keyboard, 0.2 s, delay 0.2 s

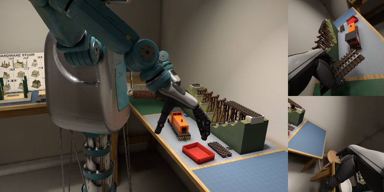R 101 300 605, 0 100 0, 99 0 -14, 96, tips 15 -12 123, 21 106 124, 4 106 125. L 181 475 1479, -5 100 6, -74 -8 67, 29, tips 15 -16 124, 15 -75 125, 6 -45 63. Base. Camera 608, 1 32 95, 100 -2 0

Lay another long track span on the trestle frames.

L> d15 r26 s14 i1 q9 x16
